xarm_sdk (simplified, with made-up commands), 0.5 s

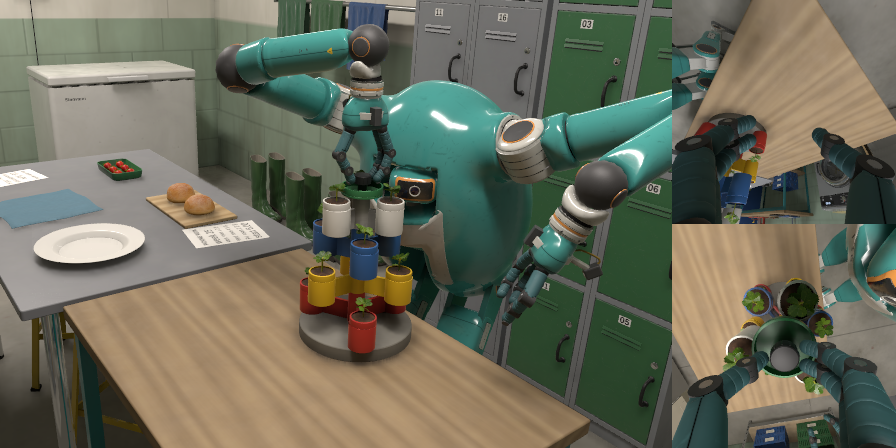R 340 32 339, -1 0 -100, -92 40 1, 33, tips 0 -26 145, 12 25 147, -12 25 147. L 379 365 201, 18 -40 -90, 91 42 0, 61, tips 0 40 146, 12 -39 147, -12 -39 147. Base. Camera 1285 720 675, -73 -58 -35, -63 78 3
right.set_servo_cartesian([339.9, 32.4, 338.8, 179.5, 0.0, -113.8])
right.set_gripper_position(224)
right.move_thumb(0.0, -25.6, 145.4)
right.move_index(11.5, 25.0, 147.0)
right.move_middle(-11.5, 24.6, 146.5)
left.set_servo_cartesian([379.2, 365.2, 200.8, -179.9, 25.9, 114.6])
left.set_gripper_position(414)
left.move_thumb(0.0, 39.9, 145.7)
left.move_index(11.5, -38.5, 146.8)
left.move_middle(-11.5, -38.7, 146.9)
base.move(0.0, 0.0, 0.0)

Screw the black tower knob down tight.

right.set_servo_cartesian([338.5, 33.8, 339.4, 179.7, 0.2, -54.1])
right.move_thumb(0.0, -25.7, 145.3)
right.move_index(11.5, 24.3, 146.9)
right.move_middle(-11.5, 24.7, 146.5)
left.set_servo_cartesian([379.4, 365.1, 200.8, -179.9, 25.9, 114.6])
left.set_gripper_position(418)
left.move_thumb(0.0, 40.5, 145.7)
left.move_index(11.5, -38.7, 146.9)
left.move_middle(-11.5, -39.5, 146.9)
base.move(-0.1, 0.0, 0.0)
